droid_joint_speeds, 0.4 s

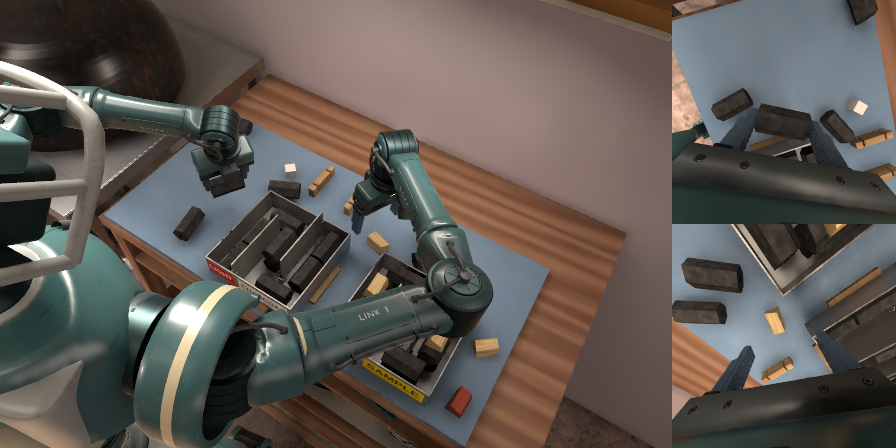R joints 77 54 -82 86 -94 83 -19, 515 -308 115, 2 9 -100, -77 63 4, 87. L joints 90 8 -100 82 -105 89 -61, 506 21 129, 22 22 -95, 70 -72 -1, 70. Torso joints 458. Base. Camera -118 -409 944, 57 17 -80, 30 -95 1

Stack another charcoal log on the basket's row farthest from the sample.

[0.01, -0.15, 0.00, -0.78, -0.04, 0.02, -0.23, 0.21, 0.00, -0.28, 0.08, 0.20, 0.19, 0.40, 1.10, 0.41, 0.000, 0.000, 0.000, 0.000]
